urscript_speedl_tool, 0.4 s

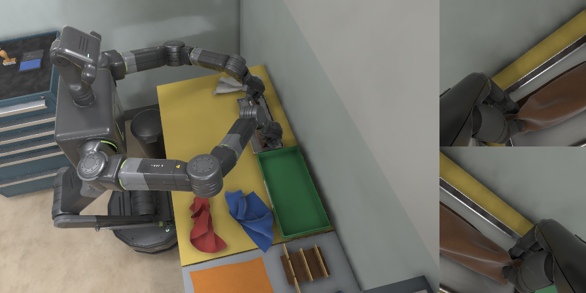R 136 998 630, -14 99 -3, 97 14 22, 0, tips 15 35 124, 20 51 126, 4 47 124, -12 47 122, -28 49 109. L 91 998 837, -13 99 -5, -96 -14 -22, 0, tips 16 -35 125, 21 -51 126, 4 -50 125, -13 -47 122, -28 -49 109. Base. Camera 1037, -5 86 52, 100 6 0

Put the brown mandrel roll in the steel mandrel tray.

speedl(in_tool([0.001, -0.004, 0.005, 0.06, 0.00, 0.00]), a=5) # right
rq_move(255) # right
set_thumb([0.000, 0.000, 0.000]) # right
set_index([0.000, 0.000, 0.000]) # right
set_middle([0.000, 0.000, 0.000]) # right
set_ring([0.000, 0.000, 0.000]) # right
set_little([0.000, 0.000, 0.000]) # right
speedl(in_tool([0.000, 0.003, 0.004, -0.06, 0.00, 0.00]), a=5) # left
rq_move(255) # left
set_thumb([0.000, 0.000, 0.000]) # left
set_index([0.000, 0.000, 0.000]) # left
set_middle([0.000, 0.000, 0.000]) # left
set_ring([0.000, 0.000, 0.000]) # left
set_little([0.000, 0.000, 0.000]) # left
set_base([0.000, 0.000, 0.000])
